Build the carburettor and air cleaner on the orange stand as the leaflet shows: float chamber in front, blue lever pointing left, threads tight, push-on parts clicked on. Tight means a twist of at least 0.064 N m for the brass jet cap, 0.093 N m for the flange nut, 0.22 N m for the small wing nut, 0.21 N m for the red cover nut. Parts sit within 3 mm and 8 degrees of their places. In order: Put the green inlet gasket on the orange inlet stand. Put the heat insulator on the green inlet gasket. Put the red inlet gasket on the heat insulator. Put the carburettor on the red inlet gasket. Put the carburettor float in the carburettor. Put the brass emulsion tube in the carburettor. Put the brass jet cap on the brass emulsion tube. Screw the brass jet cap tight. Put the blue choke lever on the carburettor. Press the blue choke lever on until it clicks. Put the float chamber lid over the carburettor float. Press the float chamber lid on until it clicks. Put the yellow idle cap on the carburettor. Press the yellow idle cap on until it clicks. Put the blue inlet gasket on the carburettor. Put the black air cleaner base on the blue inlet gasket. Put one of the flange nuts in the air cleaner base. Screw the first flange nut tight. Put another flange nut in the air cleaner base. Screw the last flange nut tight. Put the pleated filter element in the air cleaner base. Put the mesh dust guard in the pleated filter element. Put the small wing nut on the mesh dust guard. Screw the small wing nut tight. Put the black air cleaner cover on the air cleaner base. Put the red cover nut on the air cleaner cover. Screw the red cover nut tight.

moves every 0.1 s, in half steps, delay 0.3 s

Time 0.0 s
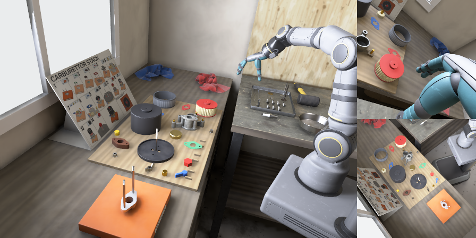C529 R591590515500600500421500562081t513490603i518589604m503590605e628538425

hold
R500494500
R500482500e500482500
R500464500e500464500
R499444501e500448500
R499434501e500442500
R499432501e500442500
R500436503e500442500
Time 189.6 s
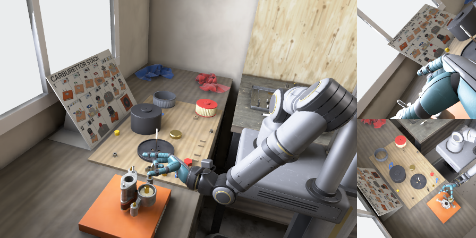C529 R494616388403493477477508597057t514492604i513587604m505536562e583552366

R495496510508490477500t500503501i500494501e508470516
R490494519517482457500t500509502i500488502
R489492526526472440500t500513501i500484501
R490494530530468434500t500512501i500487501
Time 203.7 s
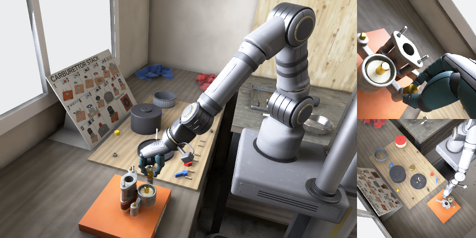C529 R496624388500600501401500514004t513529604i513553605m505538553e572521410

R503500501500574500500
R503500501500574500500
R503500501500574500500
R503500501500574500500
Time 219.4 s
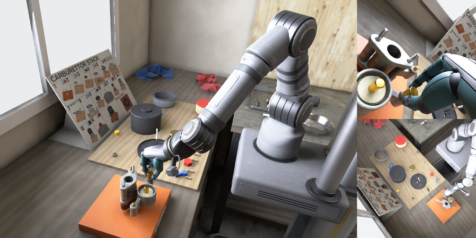C529 R495624387492599506421490560005t511526605i513550606m506538553e570526400

R500498500500576500500
R500498500500576500500
R498498501500576500500
R499498503500576500500
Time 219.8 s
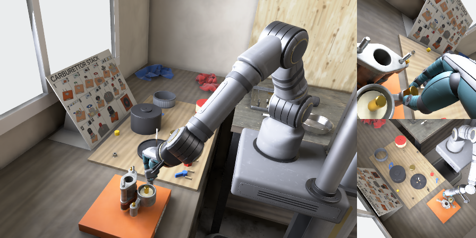C529 R495624387495599509451490587005t512527604i513551606m506538553e564531395

R499498503500576500500t501507498
R499498503500576500500
R499498503500576500500
R498498501500574500500
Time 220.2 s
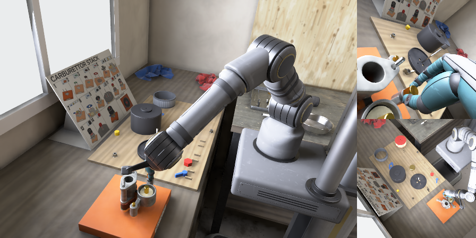C529 R495624387499599510490490599005t513528604i513552606m506538553e558539392

R499498503500572500500
R499498503500566500500
R499498503498556501500
R499498503498544501500
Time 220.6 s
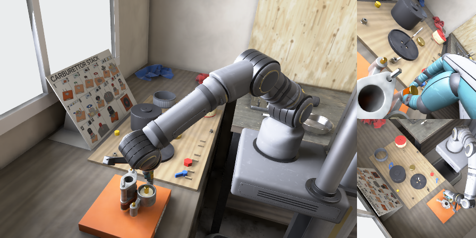C529 R495624387503599510530489595005t513527604i513552606m506538553e551547390

R499498503500528500500
R501498502500516500500
hold
hold
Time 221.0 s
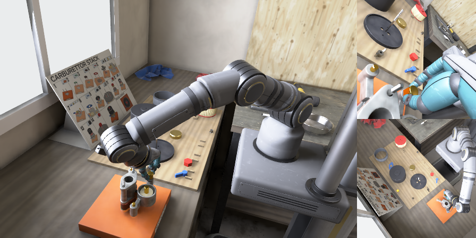C529 R495624387506599508559490580005t513528604i513552606m506538553e546554392

hold
Rt501505499i501492498
Rt500502500i500497500
Rt500499500i500501500
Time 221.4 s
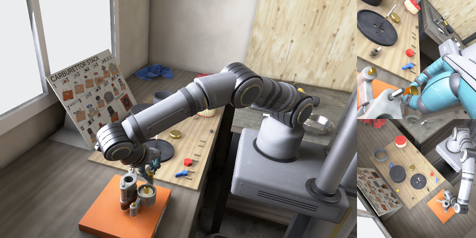C529 R495624387507599508564490576005t513527604i513551606m506538553e545555392

Rt500499500i500501500
Rt500498499i500502499
Rt500498500i500502500
Rt500496500i500504500
Rt500498500i500504500m500500501
Rt500498500m500499504
Ri499501499m500498506
R499500503500496500500m500499506
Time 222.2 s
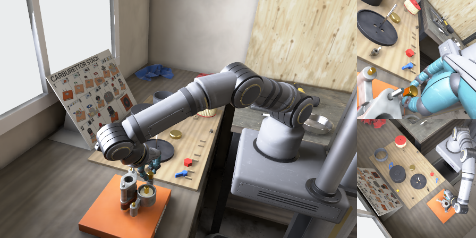C529 R495624387507599508564490576011t512524604i513556606m506538553e545555392

R501500502500478500500i500499500m500500505
R500500500500456500500m500500504
R502498499500430500500t500499500m500500502
R503498501500412500500m500500502
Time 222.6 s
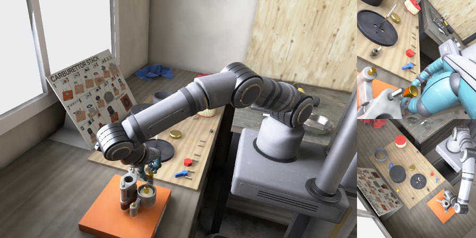C529 R495624387507599508564490577012t512523604i512558605m506536559e545555392

R503498501500402500500
R503498501500396500500
R503498501500394500500e559426518
R503498501500394500500
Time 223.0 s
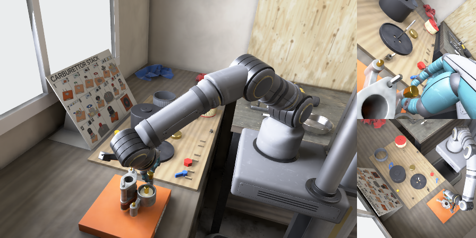C529 R495624387503599510533490594012t512522604i513557606m506536562e550549390

R503498501500394500500
R503498501500394500500
R503500501500394500500
R503500503500394500500
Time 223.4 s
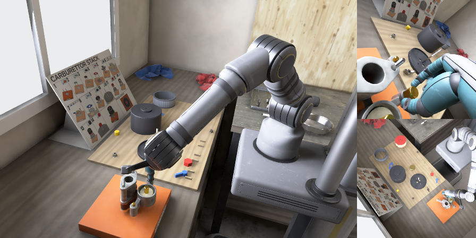C529 R495624387498599510478490597013t512522604i513557606m506536562e559538392

R503500503500394500500
R503500503500396500500
R503500501500404500500
R503500503499414498500
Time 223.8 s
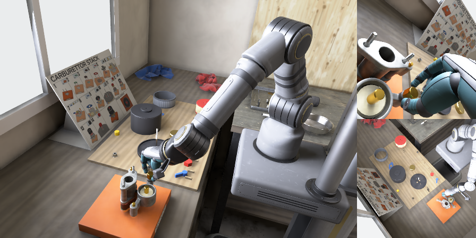C529 R495624387492599508429489569013t512522604i513557606m506536563e567528398

R503500501499428498500
R501500504499444498500
R501500504499464498500
Rt501502501i500497500
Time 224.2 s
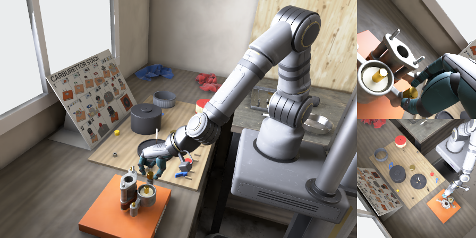C529 R495624387490599503404489526013t512522604i513557606m506536563e573523405

Rt500504501i500494500
Rt500504500
Rt500506500i500494500
Rt500506500i500498500
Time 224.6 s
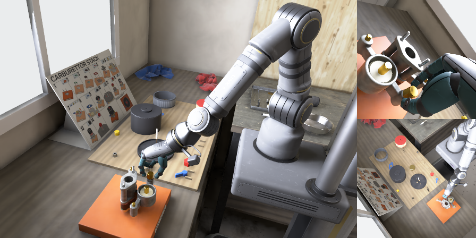C529 R496624387490600501401490506011t513522604i513556606m506536563e575521408

Rt500501499i500497499
Rt500504498i501493498m500500499
Rt501508497i502489496m500500497
Ri502490497
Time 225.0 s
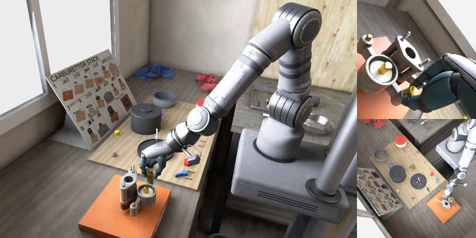C529 R496624387490600501401490505006t512526605i513552606m506536563e575521408

Rm500500497
Rm500500497
hold
Rm500500497
hold
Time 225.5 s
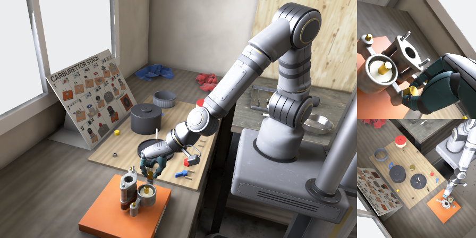C529 R495624387490600501401490506005t513526604i513551605m506536560e575521408

hold
R500498500501508502500m500500498
R498498501501520502500
R498498501500538500500
R498498501500552500500m500501498
R500498500500564500500
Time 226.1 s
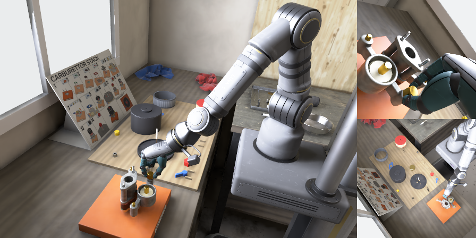C529 R495624387490600501401490506005t513526604i514551606m506537556e575521408

R500500500500570500500
R500500500500574500500
R500500500500576500500t504509498
R500500500500576500500
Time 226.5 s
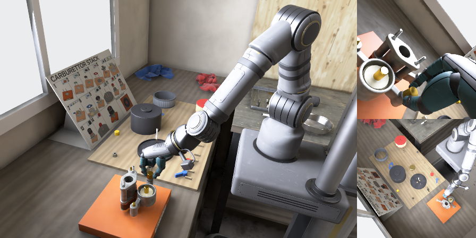C529 R495624387490599503405489529005t511526604i514550605m506537553e573523405

R502500499500576500500
R500500500500576500500
R500500500500576500500
R500498500500576500500
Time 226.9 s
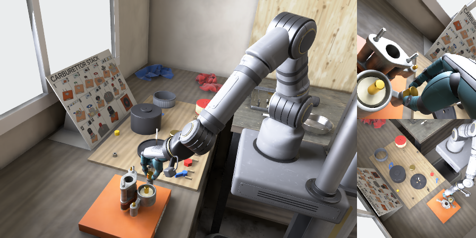C529 R495624387492599507424489564005t512526604i514550605m506538553e569526400

R500498500500576500500
R498498501500576500500
R498498501500576500500
R498500501500578500500
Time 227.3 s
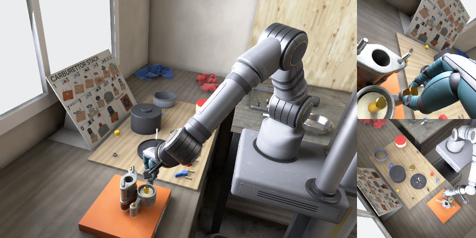C529 R495624387496599510455489589005t512527604i514550606m506538553e564532395

R498500501500578500500
R498498501500576500500
R498498501500576500500
R499498503500574500500
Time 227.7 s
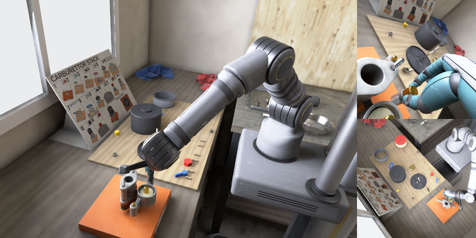C529 R495624387500599511494489599005t512527604i514551606m506538553e557540391

R497498503500570500500
R497498503500562500500
R499498503500552500500
R499498503500538500500
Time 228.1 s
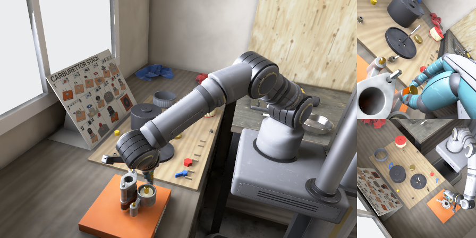C529 R495624387504599510534489593005t513528604i514552606m506538553e551548390

hold
hold
hold
hold
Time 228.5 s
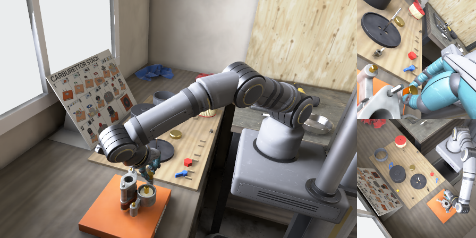C529 R495624387507599508561489579005t513528604i514552606m506538553e546555392

Rt501505499i500493498
Rt501502499i500498499
Rt500499500i500501500
Rt500499500
